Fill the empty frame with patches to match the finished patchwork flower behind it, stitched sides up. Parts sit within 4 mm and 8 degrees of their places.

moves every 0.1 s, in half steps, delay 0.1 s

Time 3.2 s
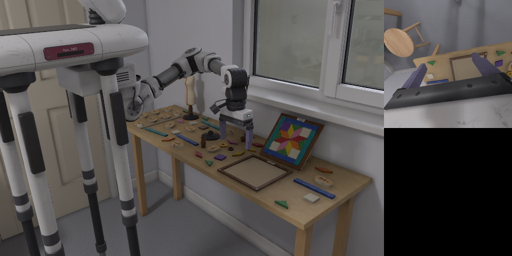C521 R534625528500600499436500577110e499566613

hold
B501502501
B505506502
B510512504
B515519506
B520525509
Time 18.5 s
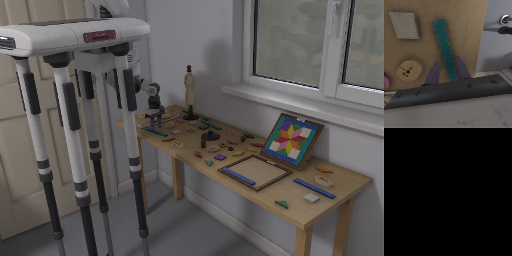C521 R442680711500600500431500428037e364577713

hold
hold
hold
R499506502
R498512503
R498516503
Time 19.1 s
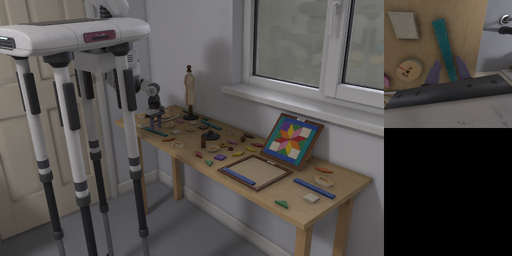C521 R442681712500600500431500428037e364577714

R499516502
R499512502
R500508500500500500482
hold
hold
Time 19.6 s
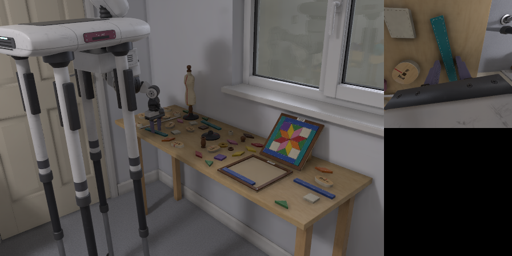C521 R442684712500600500431500428037e364579714

hold
hold
hold
R500498500
R498488499
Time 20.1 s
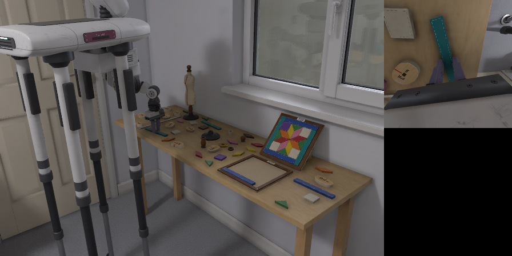C521 R442684712500600500431500428022e364579714

R500474500
R510456497500498500500
R525442493500494500500
R552438485500490500500
R583442475500484500500
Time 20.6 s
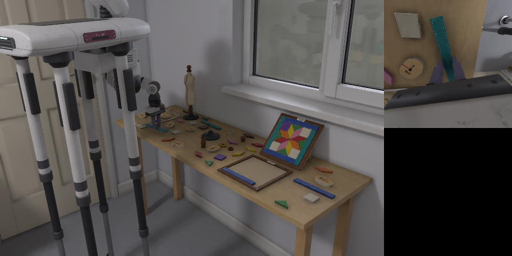C521 R445674711500600500433500426022e366572714

R616462464500480500500
R634480455500476500500
R643494446500472500500
R642498441500470500500
R637500437500472497500
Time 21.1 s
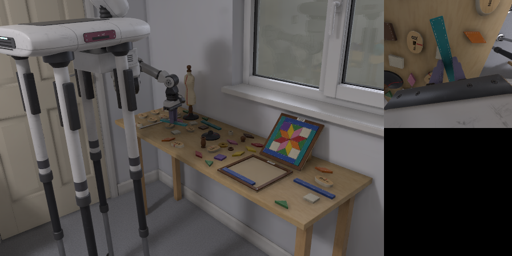C521 R476667701499600500449500414022e402576731

R631502431500472497500
R625502426500472500500
R623500422500470500500
R618500419501470498500
R611500414500472497500
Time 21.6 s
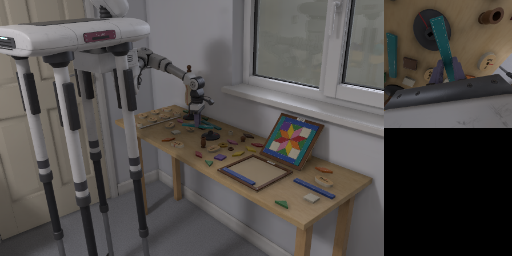C521 R509668683499600500471500404022e442581732

R605500410498472499500
R600500406500472500500
R595500400501472498500
R591500395501472498500
R586500392500472500500
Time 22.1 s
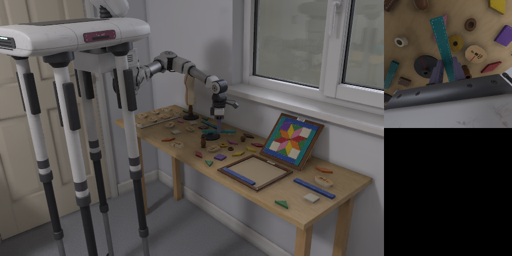C521 R535668660499600500495500400022e473586717

R581502388500472500500
R574502384500472497500
R571502379500470497500
R564500374500470500500
R560500369500472500500
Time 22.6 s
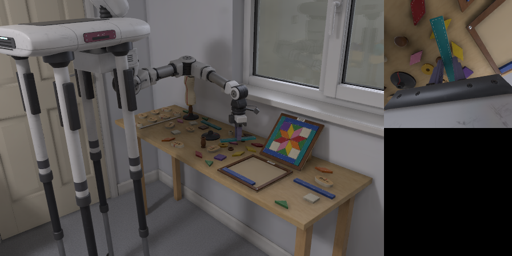C521 R555668631499600500521500402022e496590693

R554500364501472498500
R549502361501472498500
R545502356500472500500
R540502352498472499500
R535506353500472497500
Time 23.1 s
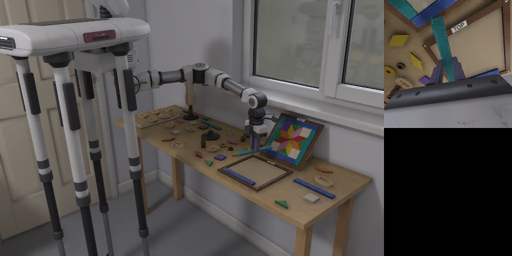C521 R568668596499600500544501410022e509594658

R528514359501474498500
R521534380501480498500
R512550406501484498500
R509548445500490497500
R505534472498494499500
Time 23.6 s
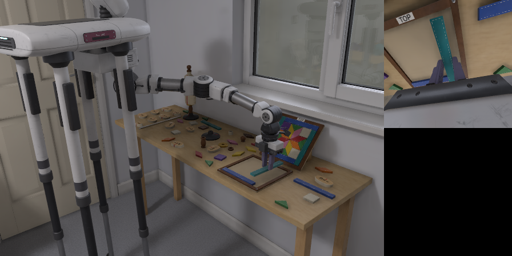C521 R573675566499600501560501420022e508602625

R505516493
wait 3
R500500500
hold
hold
R500502500
R500504500
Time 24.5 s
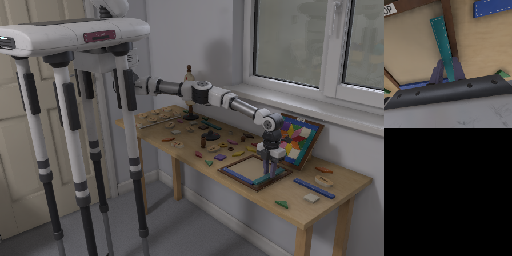C521 R574678564500600500561500421022e507604623

R500510500
R500516500501500498500
R501516498
R500510497
R500506497
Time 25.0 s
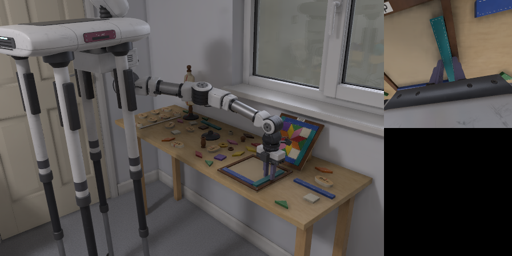C521 R574681564500600500561500421022e507605622

R500504497500500500500
hold
hold
R501500498500500500510
R501500498500500500505
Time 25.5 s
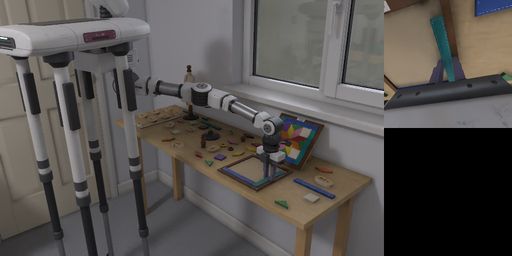C521 R574681563500600501561500421022e506606622

hold
hold
hold
hold
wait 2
R499486502
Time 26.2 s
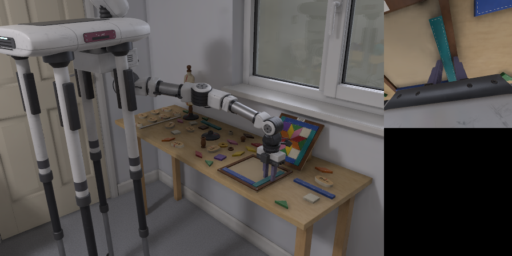C521 R574681563500600500561500421027e506606621

R499470502
R493444510500502500500
R485428521500506500510
R465418546498514499500
R444418573498522499500
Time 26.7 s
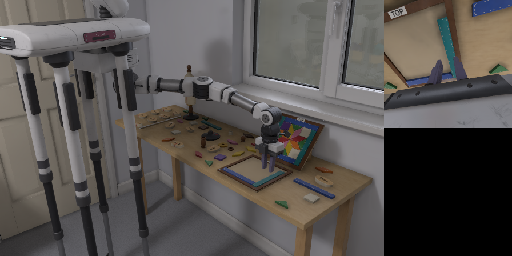C521 R570668567501600500557500418027e509597634

R423420602500532500500
R412426622499538502500e484444672
R409448634500540503500
R411474640500540503500
R417496642500542503500
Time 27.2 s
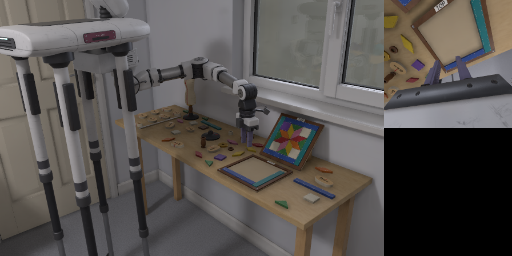C521 R549653597501600500530500405037e504583675

R423508644499542502500
R429518646499542502500
R435524648500542503500
R443526648502542501500
R447528649500542500500
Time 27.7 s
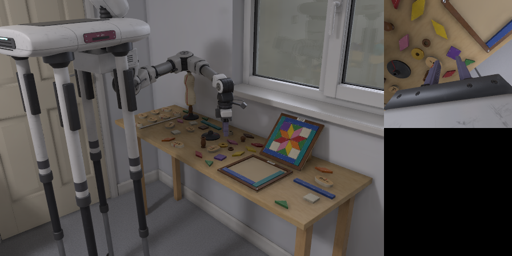C521 R531658633500600500494500400037e483582708

R453528650500542500500
R459528652500542503500
R467528655500542503500
R471528656500542503500
R477528658500542500500
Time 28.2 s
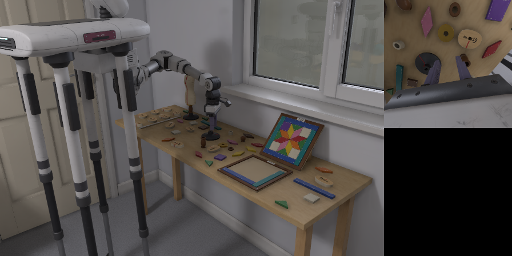C521 R521665671500600500459500409037e453584728

R485528658500542500500
R489528661500540500500
R497528661502540501500
R501528662502540501500
R507528654500540500500
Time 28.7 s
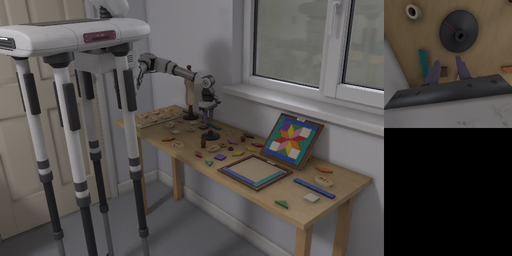C521 R518672712499600500431499428037e433588734

R509528633500534500500
R510528605501528498500
R509526567501518498500
R506524536501510498500
R504518512
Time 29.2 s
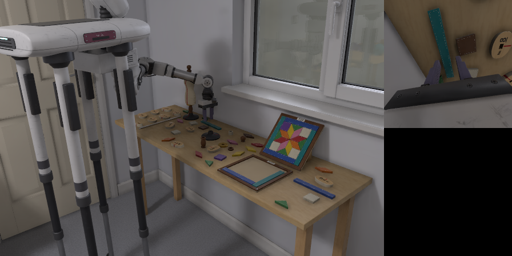C521 R519678736500600500417500444037e432594735

R502512504
hold
hold
hold
hold
R501506498
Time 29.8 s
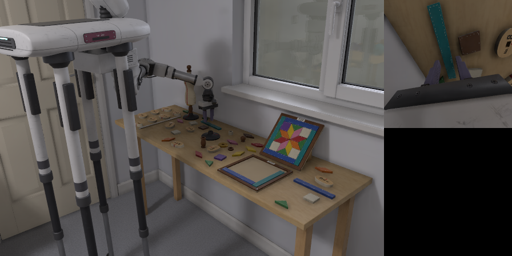C521 R519680736500600500417500444037e432595735

R504514498
R504518498
R503516500
R500512500
R500508500500500500482
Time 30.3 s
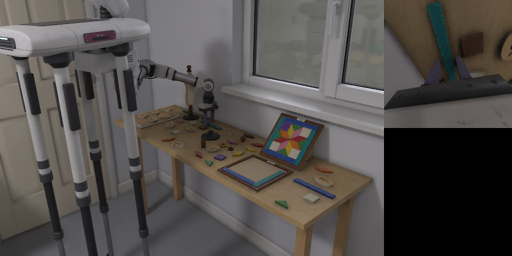C521 R520683736500600500417500444037e433597734

hold
hold
hold
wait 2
R500498500
R500490500
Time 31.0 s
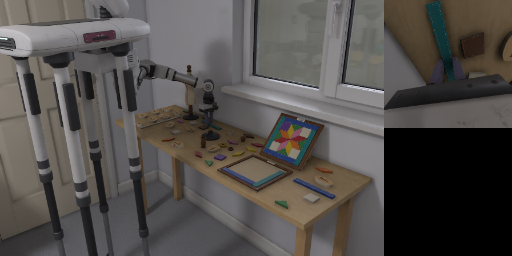C521 R520684736500600500417500444022e433597734

R500476497
R500460490500504500500e494484501
R499448477500508500500e494480501
R498454450500516500500e496474499
R499466421500524500500e504474498
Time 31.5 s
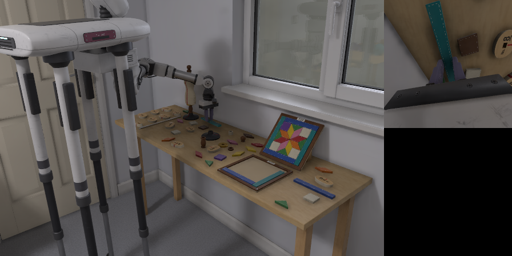C521 R520675733500600500415500447022e432592735

R500486388499536502500e517488497
R504492369500542500500
R509500355500546500500
R512502354500546500500
R516500355499546502500
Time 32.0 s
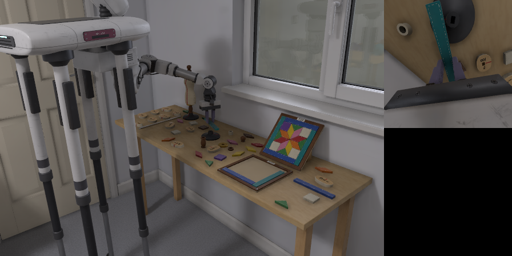C521 R521672702500600501403500478022e441590733

R520500357500546500500
R525498356500546500500
R531500358498546499500
R536500359497546500500
R539500361498546499500
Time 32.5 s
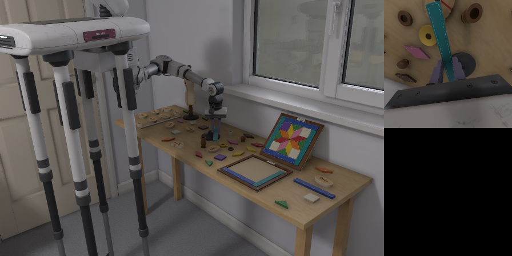C521 R528673667500600501402500517022e465591723

R543500362500546500500
R547500364500546500500
R553500366500546500500
R557500367498546499500e587522400
R560502369498546499500
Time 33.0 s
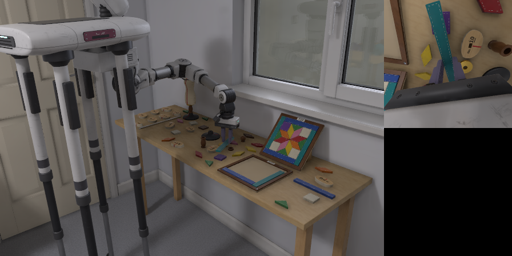C521 R540673632500600501416499555022e491594701

R559506378500542500500
R553514400500536500500
R541522424498526499500
R527524455498516499500
R515518479500508500500
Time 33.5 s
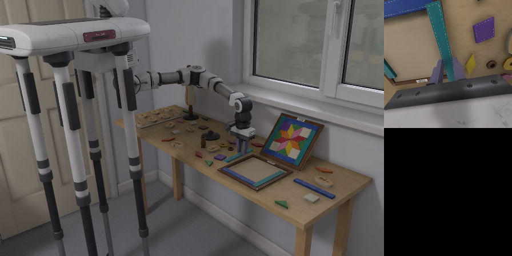C521 R553676606500600500437500578022e503599679

R506510495
hold
hold
hold
hold
R502506501
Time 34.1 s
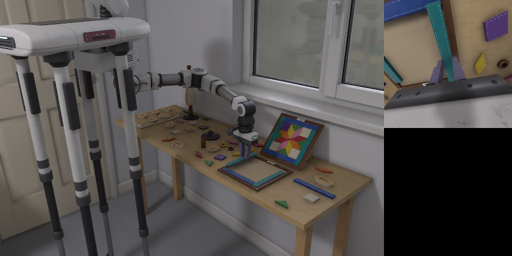C521 R554677605499600500439499579022e504600678

R500512503
R500518503
R499518502
R500514500
R502510501
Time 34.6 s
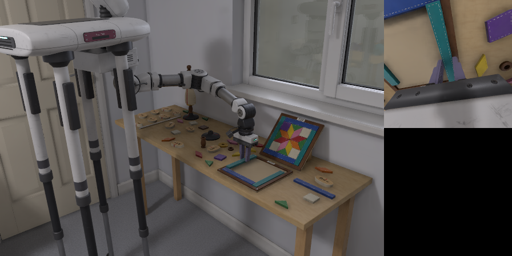C521 R554681605499600500439499579022e504602678

hold
R500504503
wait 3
R500500500500500500510
R500500500500500500505
hold
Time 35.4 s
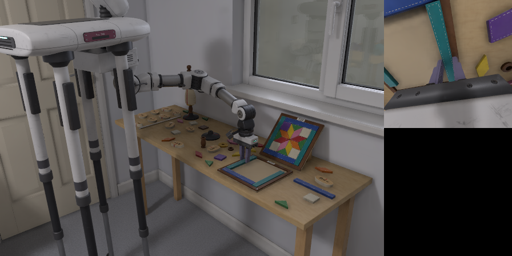C521 R555682606499600500439499579022e504602678

hold
hold
hold
hold
hold
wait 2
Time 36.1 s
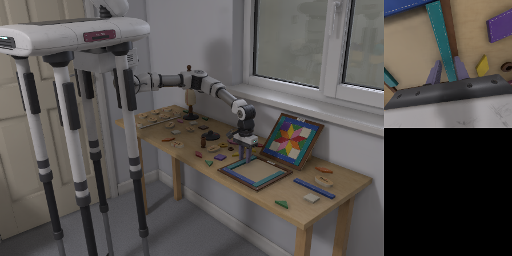C521 R555682606499600500439499579027e504602678

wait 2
R500488500
R500474503
R498456510500498497500
R492448521500494497531
R481450545501486498500
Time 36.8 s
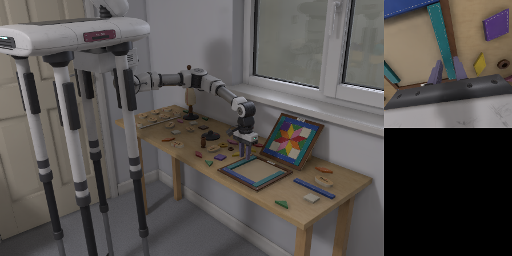C521 R554676607501600500438500579027e503598681

R471462573503480500500
R460478602503472500500
R452490620501468498500
R447498631502464497500
R446500633504464498500
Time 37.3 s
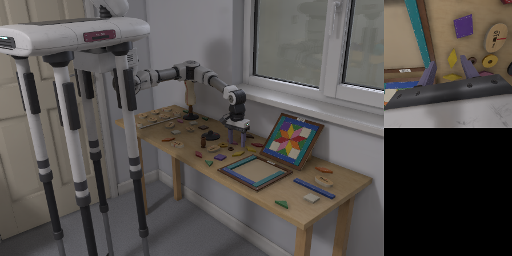C521 R545669629502600502423500564058e489592703

R446502633503464500500
R446502633503464500500
R446500633504464498500
R446498633506464499500
R445500635504462501500e393488559
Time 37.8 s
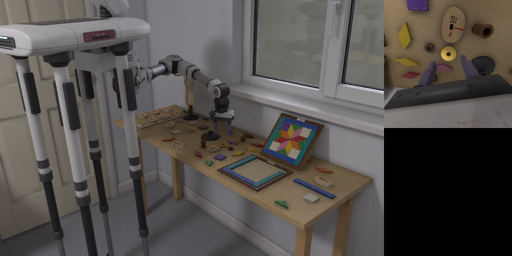C521 R531669662503600505407501536058e464587723

R445500635504462501500e391490551
R446500633504464501500e392488542
R446498633504464501500e397486532
R446500633504464501500
R445502635504464501500
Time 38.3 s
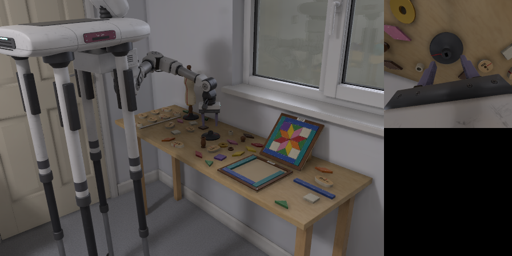C521 R516669696500600509400500505058e437585733

R446502633504464501500
R446502633504464501500
R446510629504464501500
R449522621504466501500
R460542599504472501500
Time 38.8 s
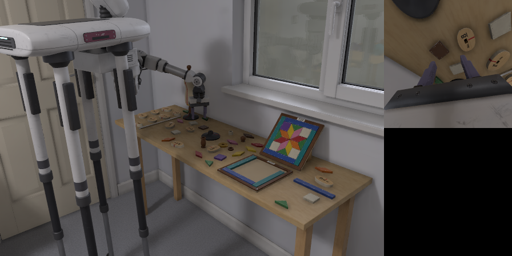C521 R502671729497599512403500474058e417584735

R470556574503480502500
R483552542502488501500
R491534520
R497516508
hold
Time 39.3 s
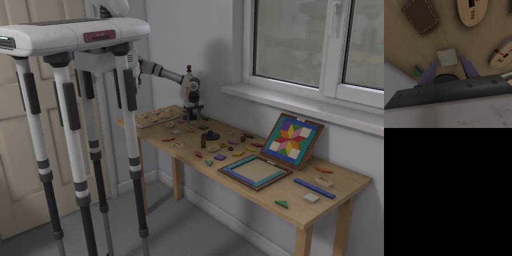C521 R496681743494599513408500462058e415589735

hold
hold
hold
R501506498
R501512498
R501514498
